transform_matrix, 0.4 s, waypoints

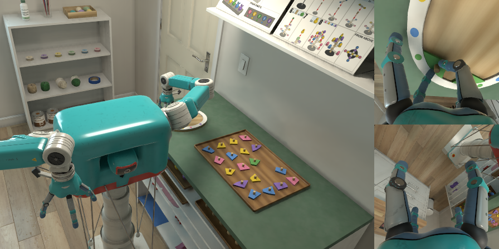R 340 -245 323, 0 0 -100, 0 100 0, 126, tips 0 -73 123, 72 0 123, 0 72 123, -72 0 123. L -422 461 35, -1 1 -100, 62 79 0, 15, tips 0 14 123, 80 0 120, 0 -14 122, -81 0 120. Base. Camera 1044 -318 1094, -69 44 -57, 48 87 9
right matrix: -1.000 -0.003 -0.001 0.340 -0.003 1.000 0.003 -0.245 0.001 0.003 -1.000 0.323; gripper: 0.126; thumb: 0.000 -0.073 0.123; index: 0.072 0.000 0.123; middle: 0.000 0.072 0.123; ring: -0.072 0.000 0.123
left matrix: -0.788 0.616 -0.012 -0.422 0.616 0.788 0.006 0.461 0.013 -0.002 -1.000 0.035; gripper: 0.015; thumb: 0.000 0.014 0.123; index: 0.080 0.000 0.120; middle: 0.000 -0.014 0.122; ring: -0.081 0.000 0.120
base: 0.000 0.000 0.000

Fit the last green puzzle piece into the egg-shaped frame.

right matrix: -1.000 0.000 -0.001 0.341 0.000 1.000 0.000 -0.245 0.001 0.000 -1.000 0.323
left matrix: -0.788 0.616 -0.013 -0.394 0.616 0.788 0.006 0.469 0.014 -0.003 -1.000 0.065; gripper: 0.020; thumb: 0.000 0.017 0.123; index: 0.094 0.000 0.111; middle: 0.000 -0.017 0.123; ring: -0.095 0.000 0.109
base: 0.000 0.000 -0.001
